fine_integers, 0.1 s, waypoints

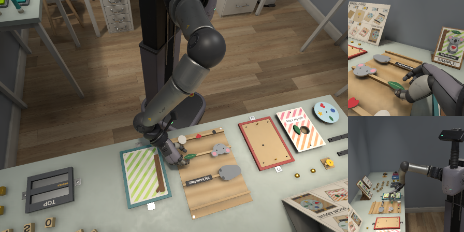R 315 -503 838, 47 44 -77, 71 -70 3, 15, tips 13 20 104, 12 59 105, 5 36 63, -8 34 55. Base. Camera 357 -728 1526, -21 43 -88, 86 51 5
31451,-50252,83761,-25327,-10711,-9373,1470,1319,2015,10403,1237,5858,10504,529,3632,6266,-849,3406,5518,0,0,0

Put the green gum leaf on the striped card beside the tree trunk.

32508,-49267,82473,-25411,-10695,-9080,1496,1299,1963,10500,1288,5926,10553,525,3633,6276,-850,3410,5443,1,0,11
